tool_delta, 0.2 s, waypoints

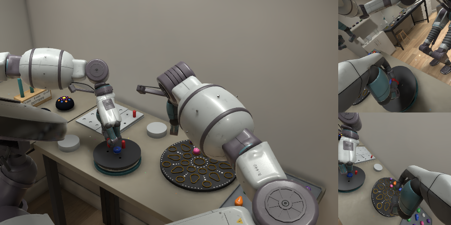R 42 728 1048, 0 100 -1, 26 1 97, 13, tips 24 35 133, 26 82 135, 9 54 93. L -188 886 1179, 3 100 -4, -51 5 86, 0, tips 24 -43 133, 27 -71 135, 9 -55 79. Camera 962, 1 54 84, 100 -2 0

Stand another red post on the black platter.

R500500500500500500501t500500500i500500500m500501500 L500500508500501500500t501496498i501504498m500500500
